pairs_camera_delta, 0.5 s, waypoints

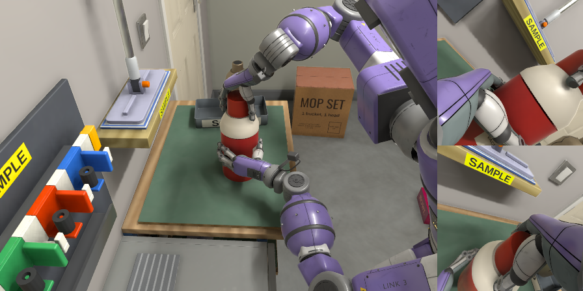R 53 -94 933, 5 78 62, -81 -34 49, 72, tips 15 2 125, 21 88 126, 4 89 125, -13 84 122. L 63 -5 998, -16 -61 77, 99 -14 9, 96, tips 15 12 123, 21 -106 124, 4 -106 126, -13 -105 123. Base. Camera 1575, -5 -78 -63

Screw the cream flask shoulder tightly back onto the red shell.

R: position x=-1 y=+1 z=+5 rotation rx=+2.7 ry=+42.0 rz=+33.5 grip=-15 thumb thumb_x=+1 thumb_y=+3 thumb_z=+0 index index_x=+0 index_y=-3 index_z=+0 middle middle_x=+0 middle_y=-2 middle_z=+0 ring ring_x=+0 ring_y=+1 ring_z=+0 | L: position x=+0 y=+0 z=+0 rotation rx=+0.0 ry=+0.0 rz=-0.1 grip=-7 thumb thumb_x=-2 thumb_y=-35 thumb_z=+2 index index_x=-1 index_y=+26 index_z=+5 middle middle_x=+1 middle_y=+22 middle_z=+1 ring ring_x=+0 ring_y=+12 ring_z=+2 | base forward=+0 left=+0 turn_left=+0.0
